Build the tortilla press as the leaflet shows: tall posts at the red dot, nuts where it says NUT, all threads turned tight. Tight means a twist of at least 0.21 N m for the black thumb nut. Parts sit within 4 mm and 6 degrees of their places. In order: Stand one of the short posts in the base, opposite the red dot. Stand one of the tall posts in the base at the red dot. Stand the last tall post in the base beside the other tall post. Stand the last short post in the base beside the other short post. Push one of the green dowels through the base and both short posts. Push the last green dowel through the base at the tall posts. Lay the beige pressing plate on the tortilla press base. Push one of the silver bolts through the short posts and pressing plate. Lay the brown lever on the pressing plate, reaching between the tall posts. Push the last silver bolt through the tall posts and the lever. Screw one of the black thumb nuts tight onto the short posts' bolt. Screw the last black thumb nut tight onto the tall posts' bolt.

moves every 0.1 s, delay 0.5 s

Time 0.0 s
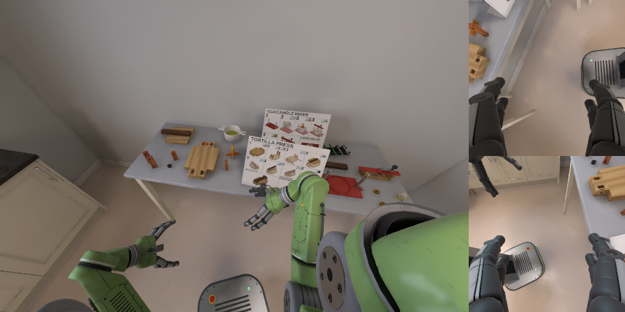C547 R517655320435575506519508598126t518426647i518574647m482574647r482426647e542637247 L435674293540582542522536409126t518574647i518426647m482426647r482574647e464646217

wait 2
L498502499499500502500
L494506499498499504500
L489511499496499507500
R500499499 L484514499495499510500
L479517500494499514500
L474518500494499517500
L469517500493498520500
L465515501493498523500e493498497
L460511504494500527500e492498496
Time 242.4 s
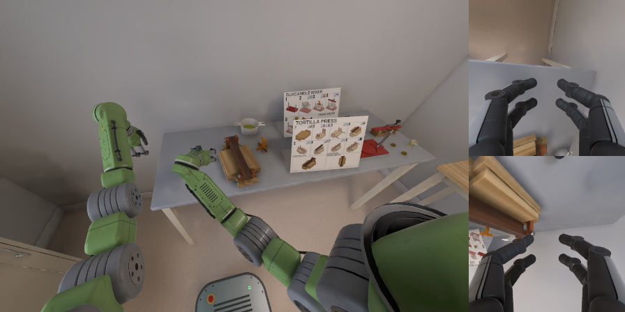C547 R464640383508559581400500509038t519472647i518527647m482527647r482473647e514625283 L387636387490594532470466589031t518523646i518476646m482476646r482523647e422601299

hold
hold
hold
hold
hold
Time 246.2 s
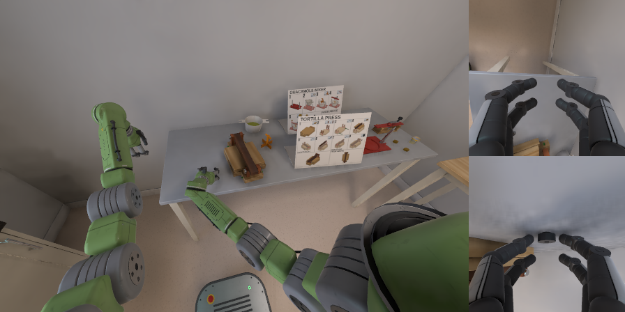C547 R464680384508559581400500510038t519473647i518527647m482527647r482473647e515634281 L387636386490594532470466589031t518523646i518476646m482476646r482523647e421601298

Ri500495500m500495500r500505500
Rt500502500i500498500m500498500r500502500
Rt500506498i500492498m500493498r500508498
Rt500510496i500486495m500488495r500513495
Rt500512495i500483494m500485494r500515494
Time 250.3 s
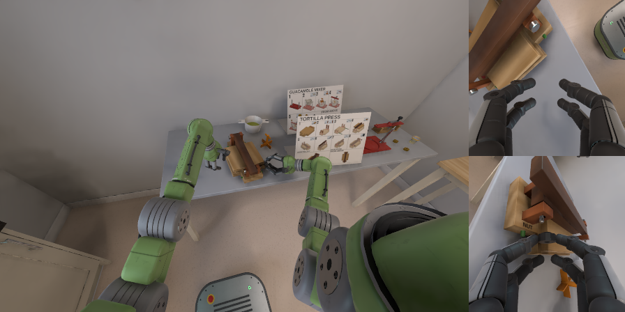C547 R545669389422545544482417553023t518481647i518520646m482513645r482488645e561627292 L481651377519596520469525408036t518526646i518474646m482474647r482526647e456601288

Re500499501 L512516500498492497500e506505504
L506515500
L501510500
hold
L499499499
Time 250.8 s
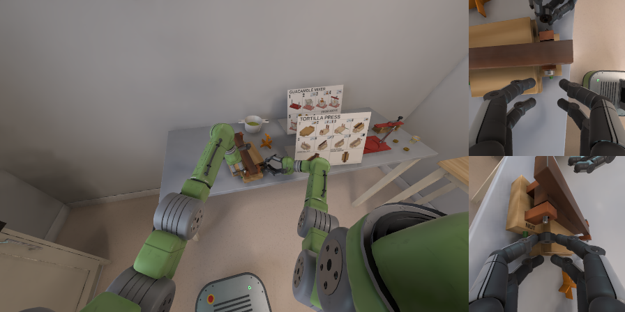C547 R544670389422545544482417553023t518481647i518520646m482513645r482487645e561627292 L504656374526595516525509404036t518526646i518474646m482474647r482526647e464600290

hold
hold
hold
R499499499 L498499499
R498499499 L497499498
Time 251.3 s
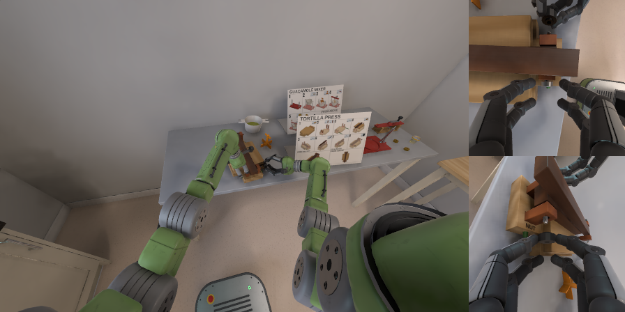C547 R544670389422545544482417553023t518481647i518520646m482514645r482487645e561627292 L508662375527595516532507406036t518526646i518474646m482474647r482526647e466602291

L497499498
R498499498
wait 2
L496503498500501500500t500498500i500501500m500501500r500498500
L492508497t500497500i500505499m500505499r500494499
L491511497500502500500t500499500i500501500m500501500r500499500
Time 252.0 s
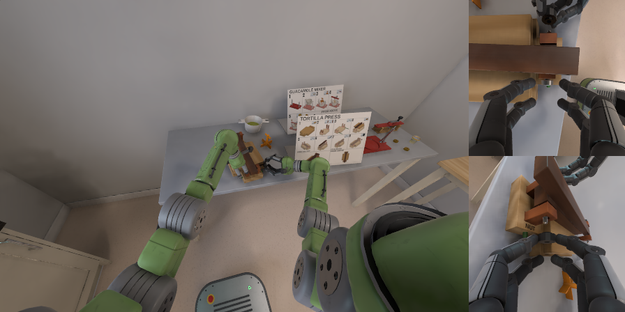C547 R544670389422545544482417553023t518481647i518520646m482514645r482487645e561627292 L507662375527595516532507406036t518526646i518474646m482474647r482526647e466602291

R499498499 L494511498t500498500i500504499m500505499r500495499
L497511498t500501501i500498501m500499501r500502501
L498510499r500502500
L499506499i500498501
Lr500501500
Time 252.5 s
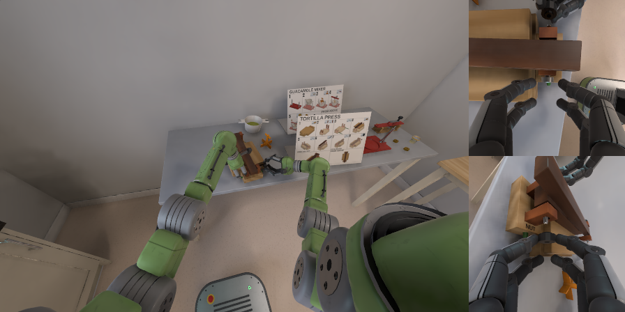C547 R544670389422545544482417553023t518481647i518520646m482514645r482487645e561627292 L505664375527595516531507405032t518524646i518477646m482476646r482523646e465603291

Lm500499500
hold
Lt500496500i500503500m500504500r500497500
Lt500494500i500505500m500506500r500495500
Lt500494500i500505500r500495500
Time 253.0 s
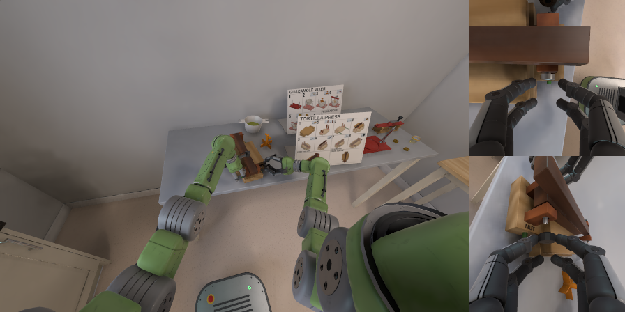C547 R544670389422545544482417553023t518481647i518520646m482514645r482487645e561627292 L504669375527595516530507405033t518525647i518476647m482476647r482525647e464605291

Lt500494500i500505500m500506500r500495500
Li500505500r500495500
Lt500493497i500509497m500510496r500491497
Lt500499500i500502500m500501500r500498500
Lr500499500
Lt500502501i500498501
hold
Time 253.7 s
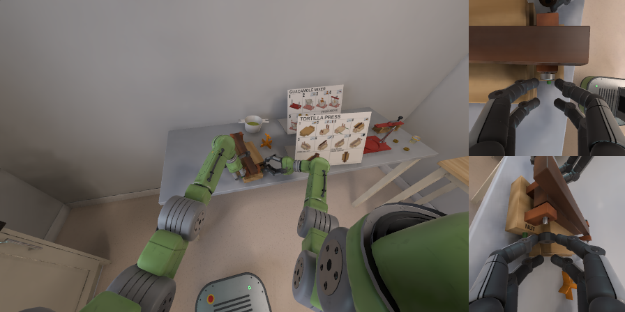C547 R544670389422545544482417553023t518481647i518520646m482514645r482487645e561627292 L504669375527595516530507405020t518517647i518481647m482482647r482519647e464605291

hold
L501492499
L502485499500499500500
L504482499500498500500
Rt500505498i499495499 L506485500500498500500
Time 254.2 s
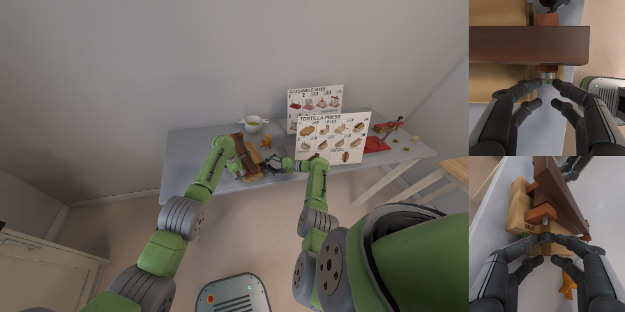C547 R544670389422545544482417553023t518481647i518520646m482514645r482487645e561627292 L504669375528595516530507405015t518516647i518485646m482485647r482515646e464605291

L509490501
Re501499502 L510495502e506499506
L508498502
L506498502
Ri499493498 L506499501
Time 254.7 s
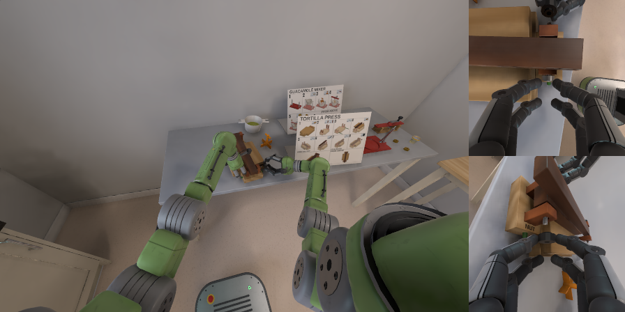C547 R544670389422545544482417553023t518481647i518520646m482514645r482487645e561627292 L506664375527595516532507405015t518516647i518484646m482485647r482515646e465603291

L505499500
L503499499
hold
hold
hold
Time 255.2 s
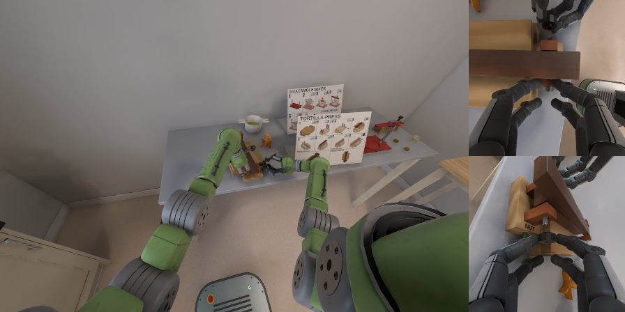C547 R544669389423545544482417553023t518481647i518521647m482514645r482487645e561626292 L510662376527595516532507406015t518516647i518484646m482484647r482515646e468601293

L494499497t500506500i500494500m500494500r500506500
L490499495t500510500i500490500m500489500r500511500
L488500493
L489500493
L492500495i500497500
hold
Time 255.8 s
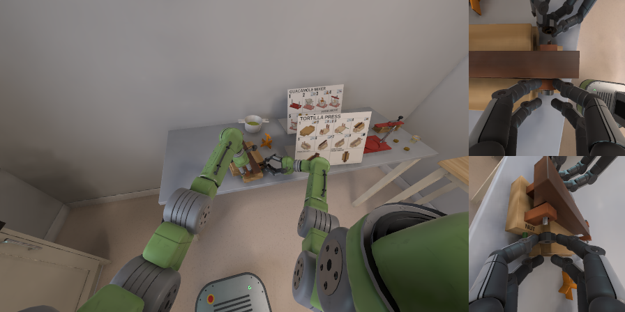C547 R544669389422545544482417553023t518481647i518520647m482514645r482487645e561626292 L512662377527595516532507406015t518516647i518484646m482484647r482515646e468601293

hold
hold
hold
hold
L498504499t500499500i500501500m500502499r500499500
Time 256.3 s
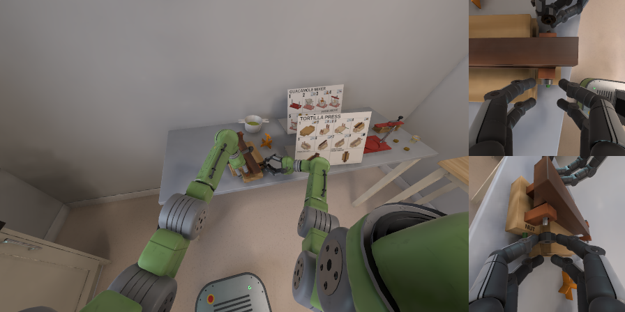C547 R544669389422545544482417553023t518481647i518520647m482514645r482487645e561626292 L507662375527595516532507406035t518525647i518474646m482474647r482526646e466603291

L497509499t500496499i500506499m500507498r500495499
L498511499t500499500i500501500m500502500r500499500
L499511500501499500500
L500509500m500498501
L500508499
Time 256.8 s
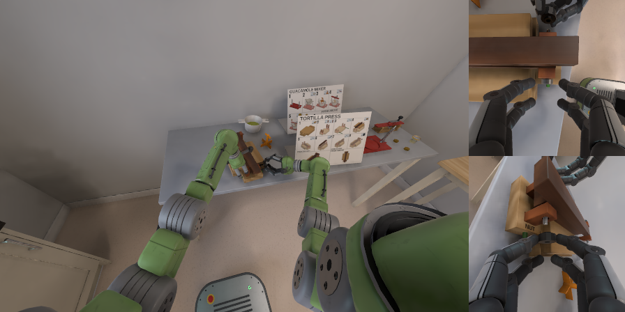C547 R544669389422545544482417553023t518481647i518520647m482514645r482487645e561626292 L507662375527595516532507406036t518526647i518474646m482474647r482526646e466603291

L499504499
L499501499
hold
hold
Lt500497500i500502500m500503500r500498500
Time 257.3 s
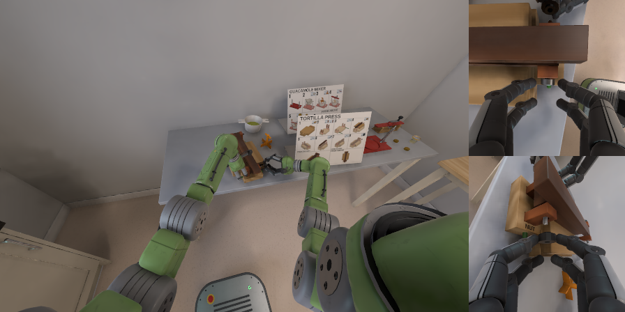C547 R544669389422545544482417553023t518481647i518520647m482514645r482487645e561626292 L507668375527595517533507406033t518524647i518476646m482476647r482524646e466605291

Lt500495500i500504500m500505500r500496500
Lm500505500
Lt500495500i500504500m500505500r500496500
Lt500495500i500504500m500505500r500496500
Lt501500500i500504500r500496500
Lt500501500i500504500r500496500
Lt500490496i500512496m500512495r500489496
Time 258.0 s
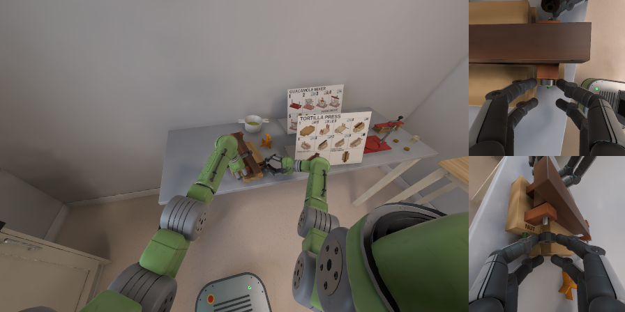C547 R544669389422545544482417553023t518481647i518520647m482514645r482487645e561626292 L507669375527595517533507406027t518521647i518478646m482479647r482522646e466606291

Lt500480491i500523489m500524488r500478489
Lt500473487i500532482m500532481r500470483
Lt500476489i500530484m500521488r500479489
Li500529485m500518490r500482491
Lt500478490i500528486m500517491r500483492
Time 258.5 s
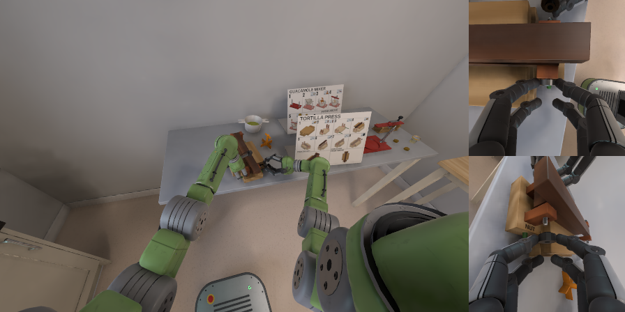C547 R544669389422545544482417553023t518481647i518520647m482514645r482487645e561626292 L507669375527595517533507406022t519520647i518482647m482485647r482517646e466606291

Lt500479491i500527487m500515492r500484492
Lt500480492i500526488m500514493r500485493
Lt500481492i500524489m500513493r500487494
R497500498 Lt500482492i500522490m500511494r500489494
R494501497500500501500 Lt500483493i500520491m500510495r500491495
R493502496t500504499i499493498e499500500 Lt500485494i500518492m500508496r500492496e500504502
R493502496499500501500i499493498 Li500518493m500507497r500493497
